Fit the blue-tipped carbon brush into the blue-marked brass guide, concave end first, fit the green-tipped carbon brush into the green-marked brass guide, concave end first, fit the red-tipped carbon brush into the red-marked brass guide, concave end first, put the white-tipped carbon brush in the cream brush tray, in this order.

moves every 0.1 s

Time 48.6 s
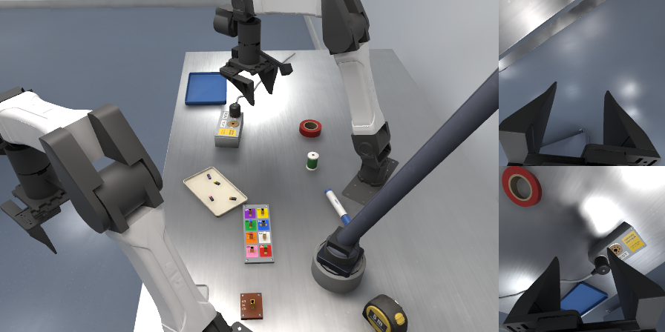C541 R503642488502600497440499420075 L414644370502600499440501420075

hold
L504500501500498501500
L510499504501494504489
L522499507501491505500
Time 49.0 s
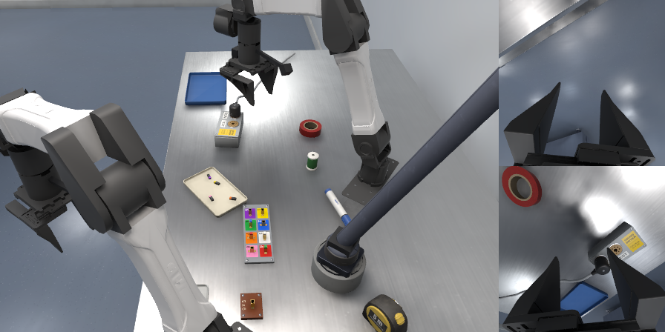C541 R503642488502600497440499420075 L416644371500600500444500417064

L536497512502490506490
L546496515502490506500
L551497516502489506489
L552498516502489505500
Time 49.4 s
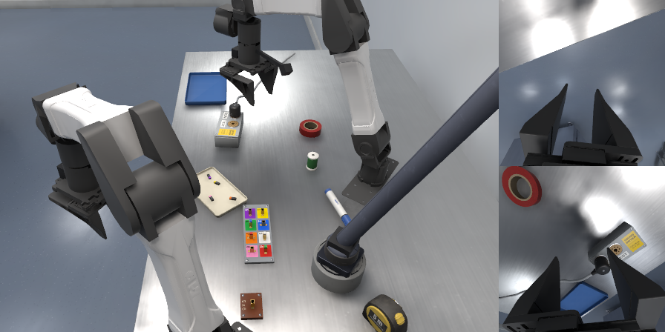C541 R503642488502600497440499420075 L433644377494600501455499411043

L552499515502489505490
L552499515502489505500
L552500515502489505489
L553500514501490505500
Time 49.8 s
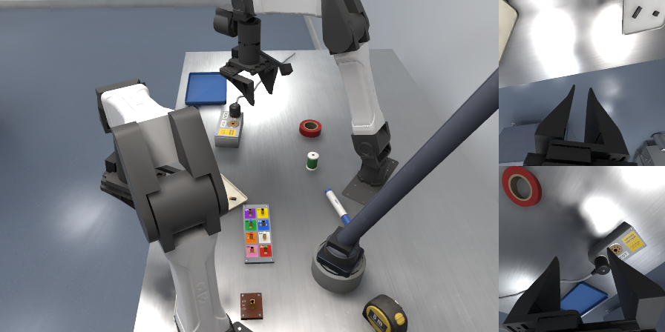C541 R503642488502600497440499420075 L453644383489599502468499405022

L554500512500490505496
L554500513500489505500
L553500515500489505500
L552501516500489505500
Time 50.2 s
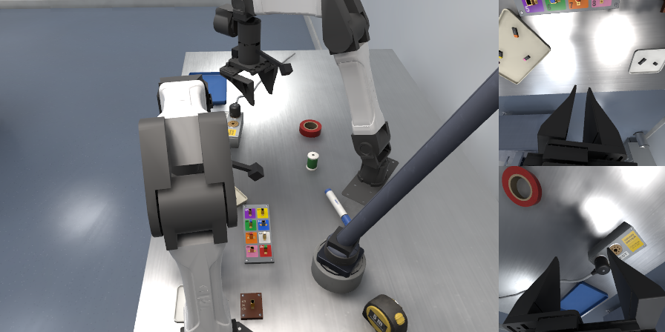C541 R503642488502600497440499420075 L473644390483599501481498402018

L552502516500490505500
L550510517501490505500
L546521514501490505500
L534526510501489505500
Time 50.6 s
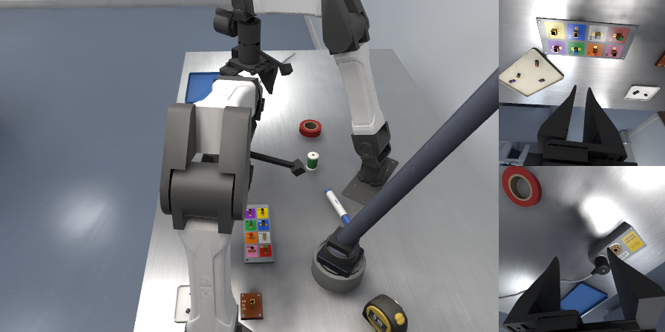C541 R503642488502600497440499420075 L491648395478598500495499400018

L521523506501489506500
L510517501500492505500
hold
hold
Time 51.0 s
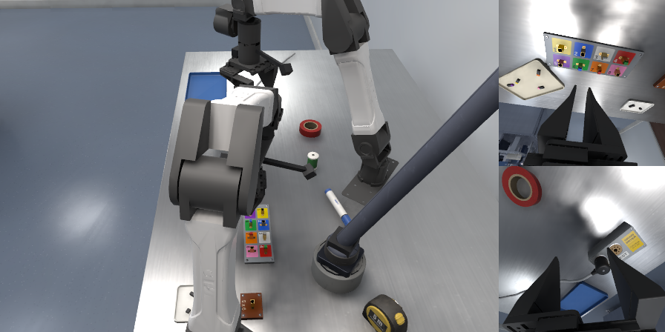C541 R503642488502600497440499420075 L495652396474597500503500400018

hold
L499510500499498499500
L499515502499496497500
L500518503499496496500
L500518503499497497500
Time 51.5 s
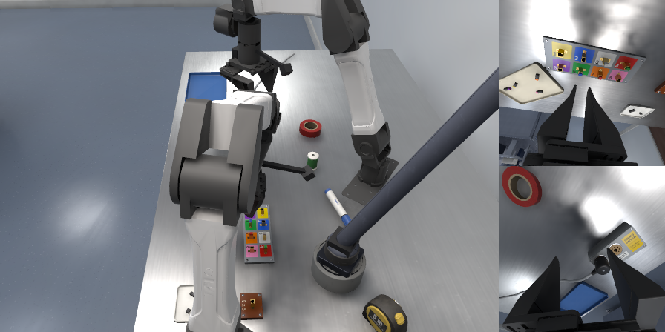C541 R503642488502600497440499420075 L495656397477597499506500400018

L500517502
L500517500499498499500
L499515499
L499513498
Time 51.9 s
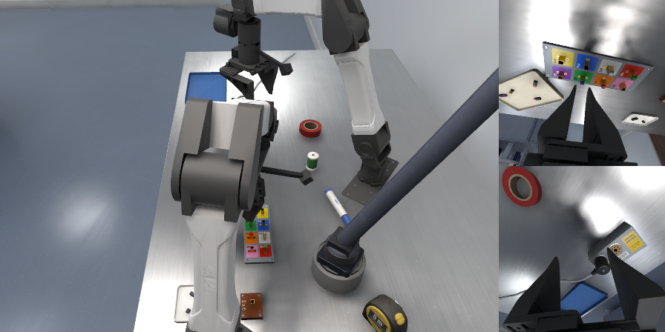C541 R503642488502600497440499420075 L496660398478598499507501400018

L499510499
L500508499
L500507499
hold
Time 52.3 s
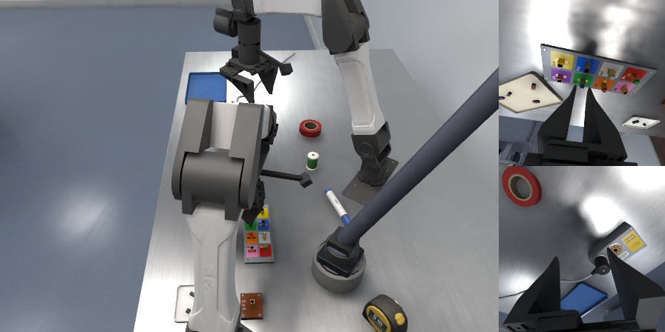C541 R503642488502600497440499420075 L496662398478598499507501400018

hold
hold
L500505498498499499490
hold
hold
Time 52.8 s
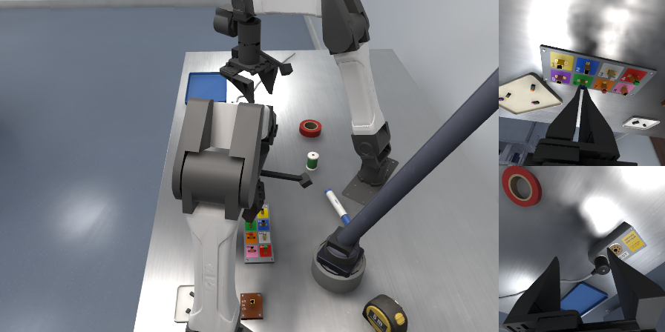C541 R503642488502600497440499420075 L496662398479598498508500400006

L499503499499499500500
L500504499499500500500
L502504500499501501500
L502505499
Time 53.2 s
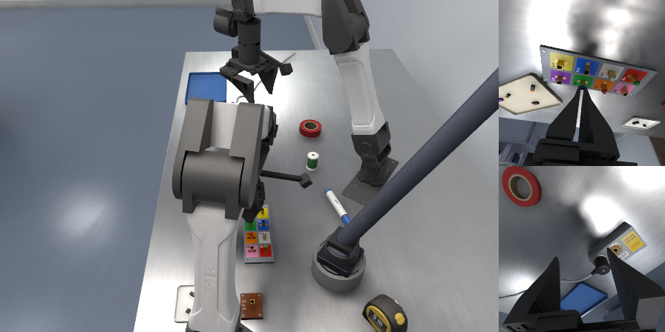C541 R503642488502600497440499420075 L496662398478598499507500400006

L501506497498501501500
L501507496
L501508496498501501494
hold
